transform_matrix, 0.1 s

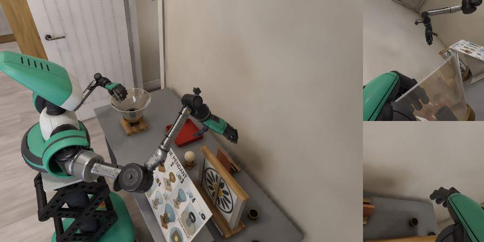R 580 -394 403, 0 2 -100, 86 -51 -1, 96, tips 15 -33 110, 21 125 111, 4 126 112, -13 127 108, -29 119 90. L 381 330 177, 29 -66 -69, -25 64 -72, 28, tips 15 -26 124, 21 -70 125, 3 -68 125, -12 -69 121, -28 -81 109. Base. Camera 102 -967 1141, 36 65 -66, 88 -47 2
right matrix: 0.513 0.858 0.002 0.580 0.858 -0.513 0.015 -0.394 0.014 -0.006 -1.000 0.403; gripper: 0.096; thumb: 0.015 -0.033 0.110; index: 0.021 0.125 0.111; middle: 0.004 0.126 0.112; ring: -0.013 0.127 0.108; little: -0.029 0.119 0.090
left matrix: -0.922 -0.255 0.290 0.381 -0.386 0.641 -0.664 0.330 -0.017 -0.724 -0.689 0.177; gripper: 0.028; thumb: 0.015 -0.026 0.124; index: 0.021 -0.070 0.125; middle: 0.003 -0.068 0.125; ring: -0.012 -0.069 0.121; little: -0.028 -0.081 0.109
base: 0.000 0.000 0.000

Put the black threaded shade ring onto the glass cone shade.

right index: 0.021 0.125 0.112; middle: 0.004 0.127 0.112; ring: -0.013 0.127 0.109; little: -0.029 0.121 0.087
left matrix: -0.926 -0.249 0.284 0.377 -0.378 0.643 -0.666 0.340 -0.017 -0.724 -0.689 0.197; gripper: 0.035; thumb: 0.015 -0.021 0.124; index: 0.021 -0.072 0.125; middle: 0.003 -0.072 0.125; ring: -0.012 -0.072 0.121; little: -0.028 -0.083 0.109
